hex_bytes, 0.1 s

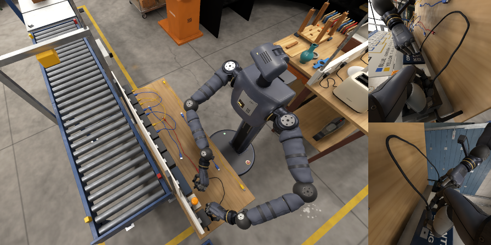R 44 1142 200, -66 63 -42, 54 0 -84, 2, tips 18 34 106, 18 58 108, 6 46 62, -10 44 56, -22 42 50. L 108 1144 53, -57 75 -33, 49 -1 -87, 2, tips 19 -35 107, 19 -58 109, 6 -45 63, -10 -43 56, -21 -42 50. Base. Camera 1227, -2 87 49, 100 2 0

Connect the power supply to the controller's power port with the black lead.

80080083880080F800FFF8008008008008008008008008008008008008008008007FA808801800800800FFF800800800800800800800800800800800800800800800800800800
